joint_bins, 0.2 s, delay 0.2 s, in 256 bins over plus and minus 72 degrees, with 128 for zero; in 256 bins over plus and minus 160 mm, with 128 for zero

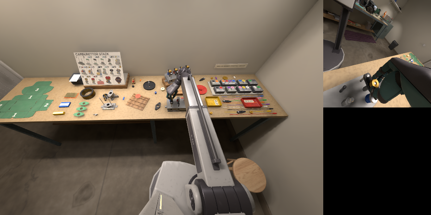R joints -22 88 228 33 -107 -117, 607 316 979, -1 -1 -100, -80 61 1, 17, tips 15 31 122, 24 62 123, 6 63 123, -8 29 64, -17 31 56. Torso joints 709. Base. Camera 22 197 1678, 54 19 -82, 34 -94 0

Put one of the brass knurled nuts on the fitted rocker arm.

130 128 94 130 152 160 4 128 126 129 128 129 128 128 129 129 128 128 128 128 128 128 128 128 128 128
